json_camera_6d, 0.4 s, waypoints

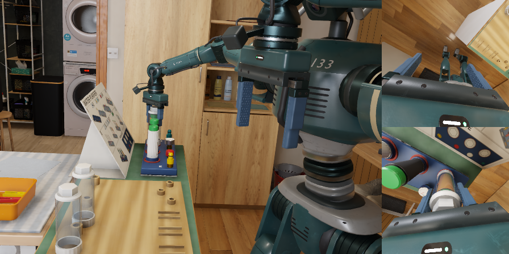R -150 -23 1550, -7 96 25, -69 -23 69, 57. L 113 2 577, -7 96 25, -43 -26 86, 110. Base. Camera 515, 7 -96 -25
{"right": {"position": [-0.150, -0.023, 1.550], "rotation": [-0.723, 0.129, -0.679, -0.688, -0.230, 0.689], "gripper": 0.057}, "left": {"position": [0.113, 0.002, 0.577], "rotation": [-0.900, 0.047, -0.434, -0.430, -0.258, 0.865], "gripper": 0.110}, "base": [0.000, 0.000, 0.000]}

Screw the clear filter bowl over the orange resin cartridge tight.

{"right": {"position": [-0.149, -0.022, 1.551], "rotation": [-0.825, 0.090, -0.558, -0.560, -0.253, 0.789], "gripper": 0.053}, "left": {"position": [0.113, 0.003, 0.577], "rotation": [-0.900, 0.047, -0.434, -0.430, -0.259, 0.865], "gripper": 0.110}, "base": [0.000, 0.000, 0.000]}
